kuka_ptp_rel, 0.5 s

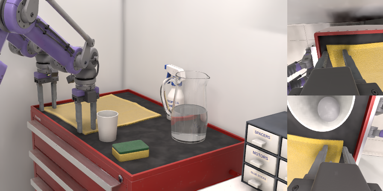R joints -33 27 114 -6 82 121, 414 119 805, 1 0 -100, -100 -4 -1, 40. L joints 26 19 119 4 81 66, 396 392 805, 1 0 -100, 100 5 1, 40. Torso joints 235. Camera -253 -1147 1350, 55 78 -29, 82 -57 2

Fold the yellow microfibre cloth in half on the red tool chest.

R: PTP_REL {A1 0.48, A2 0.78, A3 -1.10, A4 0.23, A5 0.18, A6 -0.53}
R: GRIP(20.6)
L: PTP_REL {A1 -0.29, A2 0.71, A3 -1.06, A4 -0.17, A5 0.24, A6 0.39}
L: GRIP(18.8)
